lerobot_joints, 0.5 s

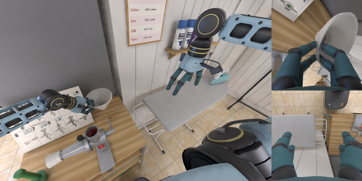R joints 31 121 -8 122 127 -96 -66, 311 -374 431, 0 0 -100, 0 100 0, 112, tips 19 -66 131, 19 66 131, -19 66 131, -19 -66 131. L joints 91 34 -101 91 -93 47 7, 575 31 231, 33 -44 -84, 51 -66 55, 0, tips 19 5 130, 19 -5 131, -19 -5 130, -19 5 130. Torso joints 843. Base. Camera 127 -41 690, 65 -35 -67, -47 -88 0
{"right_j1.pos": 30.8, "right_j2.pos": 121.0, "right_j3.pos": -7.9, "right_j4.pos": 122.3, "right_j5.pos": 126.6, "right_j6.pos": -96.1, "right_j7.pos": -66.4, "right_grip.pos": 100, "right_thumb_x.pos": 18.6, "right_thumb_y.pos": -65.9, "right_thumb_z.pos": 131.1, "right_index_x.pos": 18.6, "right_index_y.pos": 65.7, "right_index_z.pos": 131.2, "right_middle_x.pos": -18.6, "right_middle_y.pos": 65.7, "right_middle_z.pos": 131.2, "right_ring_x.pos": -18.6, "right_ring_y.pos": -65.7, "right_ring_z.pos": 131.2, "left_j1.pos": 91.1, "left_j2.pos": 33.6, "left_j3.pos": -100.8, "left_j4.pos": 91.3, "left_j5.pos": -93.2, "left_j6.pos": 46.5, "left_j7.pos": 6.8, "left_grip.pos": 0, "left_thumb_x.pos": 18.6, "left_thumb_y.pos": 5.0, "left_thumb_z.pos": 129.9, "left_index_x.pos": 18.6, "left_index_y.pos": -4.8, "left_index_z.pos": 131.1, "left_middle_x.pos": -18.6, "left_middle_y.pos": -4.7, "left_middle_z.pos": 129.9, "left_ring_x.pos": -18.6, "left_ring_y.pos": 5.2, "left_ring_z.pos": 130.0, "t1.pos": 842.6, "forward.pos": 0.0, "left.pos": 0.0, "turn_left.pos": 0.0}

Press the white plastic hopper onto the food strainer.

{"right_j1.pos": 30.7, "right_j2.pos": 121.0, "right_j3.pos": -7.8, "right_j4.pos": 122.2, "right_j5.pos": 126.5, "right_j6.pos": -96.0, "right_j7.pos": -66.4, "right_grip.pos": 100, "right_thumb_x.pos": 18.6, "right_thumb_y.pos": -65.8, "right_thumb_z.pos": 131.2, "right_index_x.pos": 18.6, "right_index_y.pos": 65.7, "right_index_z.pos": 131.2, "right_middle_x.pos": -18.6, "right_middle_y.pos": 65.7, "right_middle_z.pos": 131.2, "right_ring_x.pos": -18.6, "right_ring_y.pos": -65.7, "right_ring_z.pos": 131.2, "left_j1.pos": 101.2, "left_j2.pos": 53.1, "left_j3.pos": -91.0, "left_j4.pos": 108.9, "left_j5.pos": -72.9, "left_j6.pos": 61.3, "left_j7.pos": -13.8, "left_grip.pos": 0, "left_thumb_x.pos": 19.2, "left_thumb_y.pos": -28.0, "left_thumb_z.pos": 102.8, "left_index_x.pos": 18.6, "left_index_y.pos": 41.2, "left_index_z.pos": 78.2, "left_middle_x.pos": -18.6, "left_middle_y.pos": 38.6, "left_middle_z.pos": 83.2, "left_ring_x.pos": -18.6, "left_ring_y.pos": -38.1, "left_ring_z.pos": 83.5, "t1.pos": 842.6, "forward.pos": 0.0, "left.pos": -0.1, "turn_left.pos": 0.0}
